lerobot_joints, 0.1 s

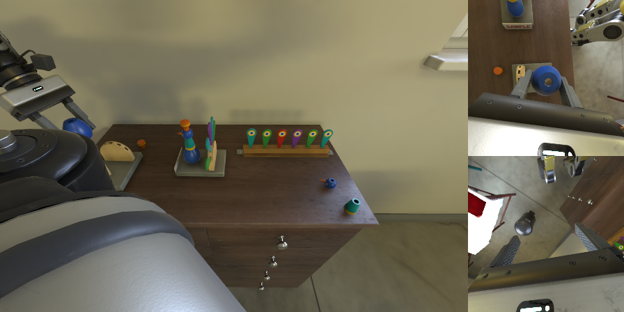R joints 120 52 -71 119 -50 115 -100, 280 -195 352, 0 0 -100, 0 100 0, 110. L joints 81 135 -82 88 -57 100 -105, 89 580 180, 21 -42 -88, -89 -46 0, 53. Torso joints 427. Base. Head 45 44. Camera 99 58 444, 52 51 -69, 70 -71 0
{"right_j1.pos": 119.9, "right_j2.pos": 51.6, "right_j3.pos": -70.8, "right_j4.pos": 118.6, "right_j5.pos": -49.6, "right_j6.pos": 115.2, "right_j7.pos": -100.2, "right_grip.pos": 100, "left_j1.pos": 81.0, "left_j2.pos": 134.6, "left_j3.pos": -82.2, "left_j4.pos": 88.5, "left_j5.pos": -56.8, "left_j6.pos": 100.1, "left_j7.pos": -105.5, "left_grip.pos": 48, "t1.pos": 427.0, "forward.pos": 0.0, "left.pos": 0.0, "turn_left.pos": 0.0, "pan.pos": 44.5, "tilt.pos": 43.7}

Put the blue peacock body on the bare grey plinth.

{"right_j1.pos": 119.9, "right_j2.pos": 51.6, "right_j3.pos": -70.8, "right_j4.pos": 118.6, "right_j5.pos": -49.6, "right_j6.pos": 115.2, "right_j7.pos": -100.2, "right_grip.pos": 100, "left_j1.pos": 81.3, "left_j2.pos": 134.4, "left_j3.pos": -83.1, "left_j4.pos": 88.3, "left_j5.pos": -57.1, "left_j6.pos": 99.5, "left_j7.pos": -105.9, "left_grip.pos": 39, "t1.pos": 427.0, "forward.pos": 0.0, "left.pos": 0.0, "turn_left.pos": 0.0, "pan.pos": 44.4, "tilt.pos": 43.7}
